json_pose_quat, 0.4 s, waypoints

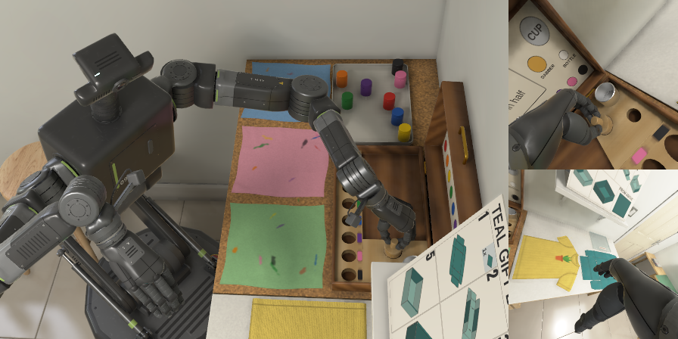R 476 -257 361, 0 0 -100, 100 0 0, 96, tips 15 -12 123, 21 106 124, 4 106 125, -13 107 122, -28 104 102. L 691 267 62, 0 0 -100, -94 -34 0, 9, tips 16 -33 124, 24 -59 125, 7 -56 126, -10 -43 56, -22 -42 51. Base. Camera 1087 -566 1433, -46 45 -77, 77 64 -8
{"right": {"position": [0.476, -0.257, 0.361], "rotation": [0.001, -0.707, -0.707, 0.001], "gripper": 0.096, "thumb": [0.015, -0.012, 0.123], "index": [0.021, 0.106, 0.124], "middle": [0.004, 0.106, 0.125], "ring": [-0.013, 0.107, 0.122], "little": [-0.028, 0.104, 0.102]}, "left": {"position": [0.691, 0.267, 0.062], "rotation": [0.002, 0.817, -0.576, 0.000], "gripper": 0.009, "thumb": [0.016, -0.033, 0.124], "index": [0.024, -0.059, 0.125], "middle": [0.007, -0.056, 0.126], "ring": [-0.010, -0.043, 0.056], "little": [-0.022, -0.042, 0.051]}, "base": [0.000, 0.000, 0.000]}

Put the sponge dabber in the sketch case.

{"left": {"position": [0.691, 0.267, 0.052], "gripper": 0.000, "thumb": [0.018, -0.048, 0.120], "index": [0.022, -0.050, 0.123], "middle": [0.006, -0.051, 0.123], "ring": [-0.011, -0.042, 0.056]}}
